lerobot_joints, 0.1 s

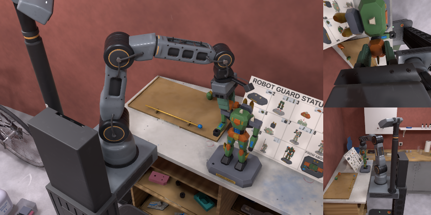R joints 51 3 101 -7 67 -139, 304 -338 321, 0 -18 -98, -100 0 0, 35. Torso joints 580. Base. Camera -615 -714 1121, 62 45 -64, 56 -83 -4
{"j1.pos": 51.3, "j2.pos": 3.4, "j3.pos": 101.1, "j4.pos": -7.1, "j5.pos": 67.4, "j6.pos": -139.2, "grip.pos": 38, "t1.pos": 580.3, "forward.pos": 0.0, "left.pos": 0.0, "turn_left.pos": 0.0}

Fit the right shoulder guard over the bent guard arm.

{"j1.pos": 51.3, "j2.pos": 3.5, "j3.pos": 101.8, "j4.pos": -7.1, "j5.pos": 66.6, "j6.pos": -139.1, "grip.pos": 25, "t1.pos": 580.3, "forward.pos": 0.1, "left.pos": 0.0, "turn_left.pos": 0.0}
